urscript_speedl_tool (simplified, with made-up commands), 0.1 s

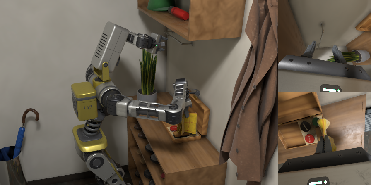R 270 865 1585, 20 98 5, 25 0 -97, 3. L 139 480 1753, 62 26 74, -28 95 -10, 56. Base. Camera 1054, 0 41 91, 100 1 0

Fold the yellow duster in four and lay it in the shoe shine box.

right: speedl(in_tool([0.031, -0.133, -0.006, 0.00, 0.00, 0.00]), a=5)
right: rq_move(252)
left: speedl(in_tool([0.000, 0.000, 0.000, 0.00, 0.00, 0.00]), a=5)
left: rq_move(126)
set_base([0.000, 0.000, 0.00])
